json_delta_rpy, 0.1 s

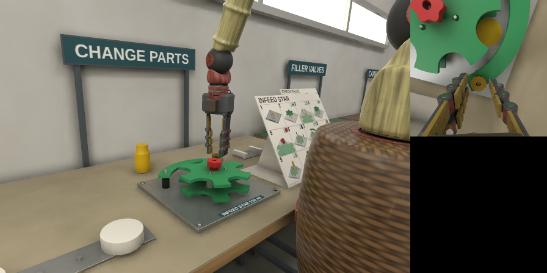R 475 -195 914, 0 0 -100, 99 -11 0, 37. Base. Camera 182 525 1140, 41 -88 -23, -90 -43 2

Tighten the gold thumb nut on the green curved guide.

{"arm": {"position": {"x": -0.1, "y": 0.3, "z": -4.6}, "rotation": {"roll": 0.0, "pitch": 0.0, "yaw": 3.5}, "grip": 0.15}}
